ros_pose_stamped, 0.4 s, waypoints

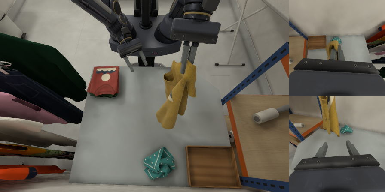R 400 -22 238, 81 46 -35, 50 -87 1, 63. L 586 129 476, 70 -11 -70, -15 -99 0, 3. Base. Camera 829 28 817, -42 -3 -91, -3 100 -2
right_pose: {position: {x: 0.3999, y: -0.0215, z: 0.2382}, orientation: {x: -0.794, y: -0.217, z: -0.550, w: 0.143}}
right_gripper: {position: 0.0629}
left_pose: {position: {x: 0.5860, y: 0.1287, z: 0.4764}, orientation: {x: 0.920, y: -0.071, z: 0.384, w: 0.029}}
left_gripper: {position: 0.0027}
base: {forward: 0.0000, left: 0.0000, turn_left: 0.000}

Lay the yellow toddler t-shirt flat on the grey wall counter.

right_pose: {position: {x: 0.4001, y: -0.0158, z: 0.2352}, orientation: {x: -0.794, y: -0.209, z: -0.552, w: 0.147}}
left_pose: {position: {x: 0.5865, y: 0.1310, z: 0.4780}, orientation: {x: 0.922, y: -0.062, z: 0.380, w: 0.023}}
left_gripper: {position: 0.0000}
base: {forward: 0.0000, left: 0.0001, turn_left: 0.000}
